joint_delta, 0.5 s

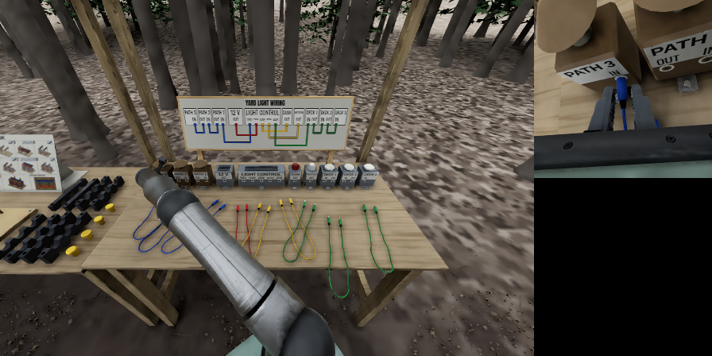R joints -19 66 -12 47 -29 29 80, 885 136 61, 72 -20 -67, -52 -79 -32, 18. Torso joints 482. Head -33 39. Camera 5 103 665, 65 -42 -63, -54 -84 0

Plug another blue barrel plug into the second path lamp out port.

R431485458520474662486508 E499500
